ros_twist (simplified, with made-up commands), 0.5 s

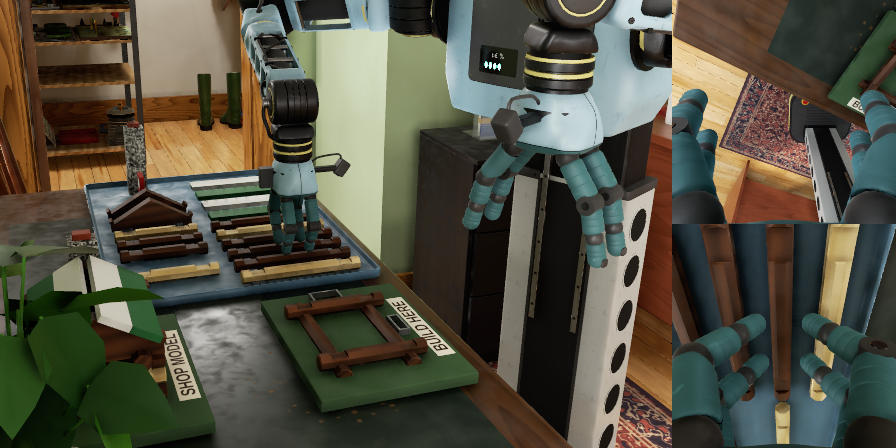R 335 -257 49, 0 0 -100, 45 89 0, 27, tips 19 -21 131, 19 22 131, -19 22 131, -19 -21 131. L 507 262 255, 0 0 -100, 0 -100 0, 112, tips 19 66 131, 19 -66 131, -19 -66 131, -19 66 131. Base. Camera 1165 617 527, -68 -64 -35, -69 72 1

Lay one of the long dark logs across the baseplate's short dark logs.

right_twist: {linear: {x: 0.000, y: 0.002, z: -0.001}, angular: {x: 0.00, y: 0.00, z: 0.00}}
right_gripper: {position: 0.027}
right_thumb: {thumb_x: 0.000, thumb_y: 0.000, thumb_z: 0.000}
right_index: {index_x: 0.000, index_y: 0.000, index_z: 0.000}
right_middle: {middle_x: 0.000, middle_y: 0.000, middle_z: 0.000}
right_ring: {ring_x: 0.000, ring_y: 0.000, ring_z: 0.000}
left_twist: {linear: {x: 0.001, y: 0.000, z: 0.000}, angular: {x: 0.00, y: 0.00, z: 0.00}}
left_gripper: {position: 0.112}
left_thumb: {thumb_x: 0.000, thumb_y: 0.000, thumb_z: 0.000}
left_index: {index_x: 0.000, index_y: 0.000, index_z: 0.000}
left_middle: {middle_x: 0.000, middle_y: 0.000, middle_z: 0.000}
left_ring: {ring_x: 0.000, ring_y: 0.000, ring_z: 0.000}
cmd_vel: {linear: {x: 0.000, y: 0.000}, angular: {z: 0.000}}
